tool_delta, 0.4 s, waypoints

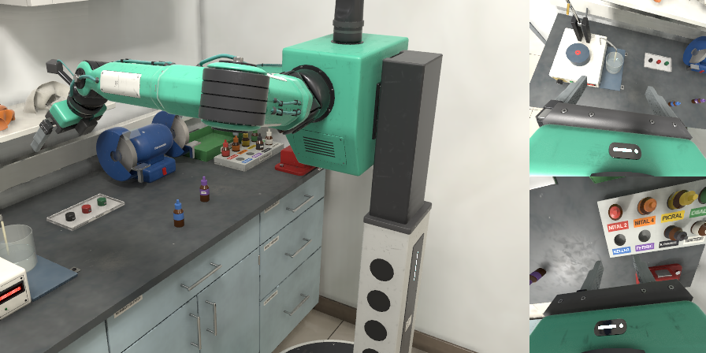R -87 678 2035, 0 100 0, 53 0 85, 57. L -444 405 1158, -59 71 39, 54 -1 84, 110. Base. Camera 832, 0 39 92, 100 -1 0

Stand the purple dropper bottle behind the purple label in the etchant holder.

R487411498500500500500 L500500500500500500500 B500500500
